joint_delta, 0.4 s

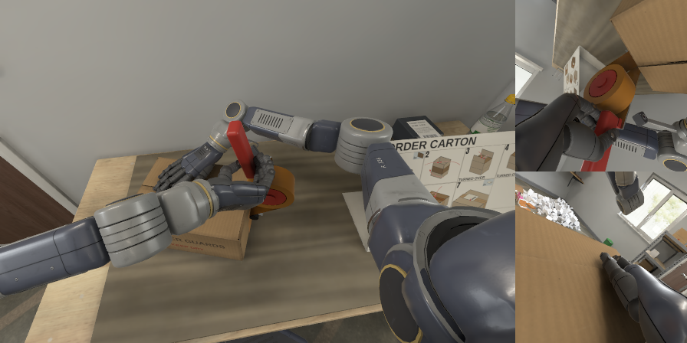R joints 21 75 -92 54 135 -73 -91, 509 5 102, -10 30 -95, -32 89 32, 30, tips 56 104 74, 27 143 97, 4 154 101, -17 145 98, -40 123 85. L joints 24 72 -83 126 37 -51 -78, 393 -118 296, 83 -56 -1, 44 65 62, 7, tips 34 -39 121, 21 -69 127, 5 -54 123, -12 -51 119, -27 -55 109. Torso joints 568. Base. Head -20 50. Camera 105 -28 625, 60 -22 -77, -34 -94 0

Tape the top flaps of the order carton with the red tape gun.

R493506490499488503507485t500500500i501499502m506490508r497495505l500500500 L516547530502559493474493t479466480i498532488m500503498r500500500l500500500 B500500500 E499500
